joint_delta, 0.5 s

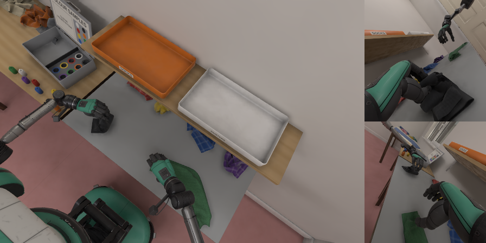R joints 72 68 -81 123 100 -29 -32, 430 -75 123, 12 32 -94, 32 88 34, 60, tips 15 9 124, 21 84 125, 4 85 125, -13 85 122, -28 86 110. L joints 15 49 -10 75 136 -73 -98, 484 286 51, 26 -67 -69, -26 64 -72, 6, tips 16 -36 123, 23 -57 126, 4 -56 125, -13 -52 123, -27 -52 109. Torso joints 224. Base. Camera 322 -179 978, 38 15 -91, 58 -81 11

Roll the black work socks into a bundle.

R498499499499501501498501t500500500i500500500m500500500r500500500l500500500 L595463430457485466508494t505459478i496527487m501515493r500505499l500502500 T501 B500500500
